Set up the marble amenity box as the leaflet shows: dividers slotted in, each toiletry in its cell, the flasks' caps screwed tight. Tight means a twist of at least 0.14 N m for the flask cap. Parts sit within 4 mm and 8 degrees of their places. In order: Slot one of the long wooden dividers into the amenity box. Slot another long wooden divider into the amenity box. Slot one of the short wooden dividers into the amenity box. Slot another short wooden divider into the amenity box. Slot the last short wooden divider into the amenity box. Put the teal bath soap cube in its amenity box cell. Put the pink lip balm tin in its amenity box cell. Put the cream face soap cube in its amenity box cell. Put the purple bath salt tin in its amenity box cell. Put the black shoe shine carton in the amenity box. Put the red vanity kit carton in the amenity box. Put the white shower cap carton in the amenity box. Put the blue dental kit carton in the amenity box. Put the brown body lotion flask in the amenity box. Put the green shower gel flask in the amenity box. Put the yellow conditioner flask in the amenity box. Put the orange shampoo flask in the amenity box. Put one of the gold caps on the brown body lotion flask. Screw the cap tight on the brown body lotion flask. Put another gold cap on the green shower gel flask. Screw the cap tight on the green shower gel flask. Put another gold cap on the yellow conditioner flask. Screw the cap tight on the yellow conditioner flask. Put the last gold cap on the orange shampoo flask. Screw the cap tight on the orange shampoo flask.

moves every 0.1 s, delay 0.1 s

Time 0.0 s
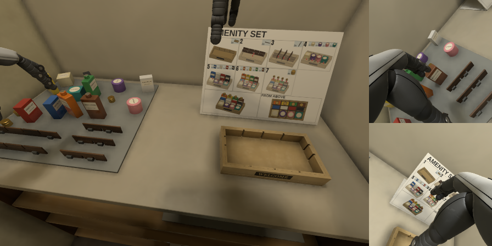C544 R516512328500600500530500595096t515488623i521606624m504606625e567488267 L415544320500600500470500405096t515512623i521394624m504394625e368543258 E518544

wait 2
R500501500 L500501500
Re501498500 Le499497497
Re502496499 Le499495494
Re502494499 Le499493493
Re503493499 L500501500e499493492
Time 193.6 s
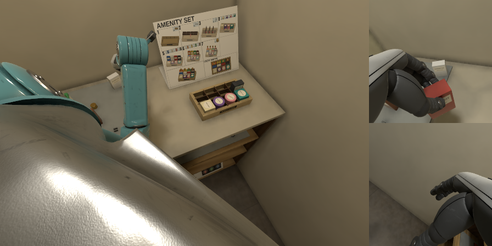C558 R579679204500600500593500537096t515488623i521606624m504606625e507586166 L457599373517592537591500459021t516472624i524436626m506435625e465603290 E540558

L555510513500517499500e505499502
L555511511500516499500e496500505
L554511509500516500500e487499511
L555512508500517500500e482498516
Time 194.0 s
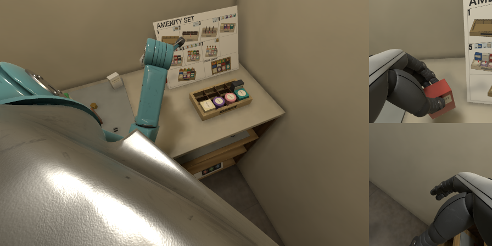C558 R579679204500600500593500537096t515488623i521606624m504606625e507586166 L480604378525592532579500439021t516472624i524436626m506435625e465603293 E540558

L555512507500517499500e481496522
L555512508500516499500e484493527
L554512508500516499500e492490527
L554513508500516499500e502490522
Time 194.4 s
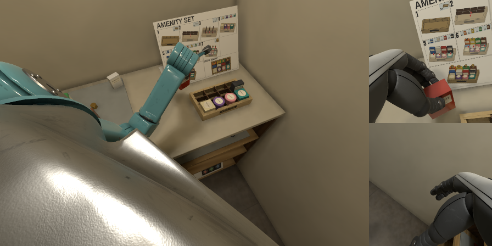C558 R579679204500600500593500537096t515488623i521606624m504606625e507586166 L504609381531592525563500422021t516472624i524436626m506435625e459600303 E540558

L555512507500516499500e514491516
L556511507500515499500e517490518
L556512508500513499500e520487520
L554512509500510499500e522484521
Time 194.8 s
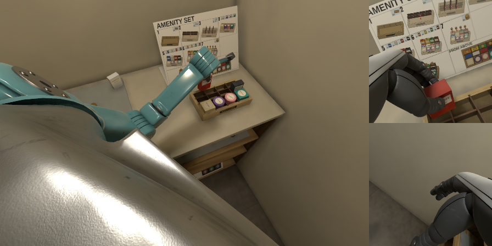C558 R579679204500600500593500537096t515488623i521606624m504606625e507586166 L527614384536592518545500411021t516472624i524436626m506435625e466595311 E540558

L552512507500506499500e526482519
L547512506500504499500e524480519
L532513504e516484516
L516512503e506490511
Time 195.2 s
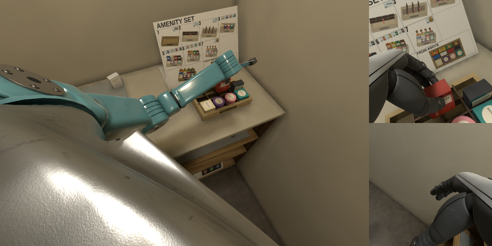C558 R579679204500600500593500537096t515488623i521606624m504606625e507586166 L546619386537592515539499408021t516472624i524436626m506435625e475588318 E540558

L505508502e501495506
Le500498503
hold
hold
hold
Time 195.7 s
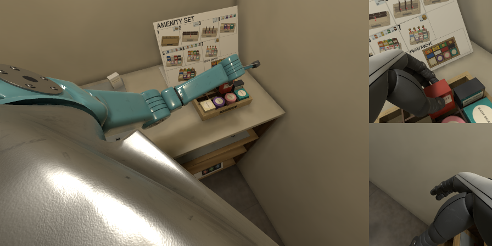C558 R579679204500600500593500537096t515488623i521606624m504606625e507586166 L548621387538591515539499408021t516472624i524436626m506435625e476587320 E540558

L500501500
L501502499
L502503498
L502504498
L501505499
